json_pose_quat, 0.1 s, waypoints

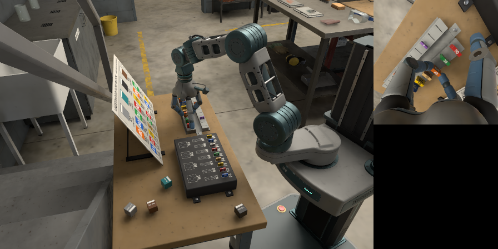R 346 -437 54, 0 0 -100, 96 -28 0, 23, tips 0 -20 156, 105 0 152, 0 22 157, -106 0 152. Base. Camera 760 437 745, -33 -71 -62, -89 46 -5
{"arm": {"position": [0.346, -0.437, 0.054], "rotation": [0.001, -0.799, -0.602, 0.000], "gripper": 0.023, "thumb": [0.000, -0.020, 0.156], "index": [0.105, 0.000, 0.152], "middle": [0.000, 0.022, 0.157], "ring": [-0.106, 0.000, 0.152]}, "base": [0.000, 0.000, 0.000]}

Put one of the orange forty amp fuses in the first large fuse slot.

{"arm": {"position": [0.361, -0.387, 0.097], "rotation": [0.002, -0.798, -0.602, -0.001], "gripper": 0.008, "thumb": [0.000, 0.002, 0.144], "index": [0.099, 0.000, 0.155], "middle": [0.000, -0.012, 0.135], "ring": [-0.100, 0.000, 0.155]}}
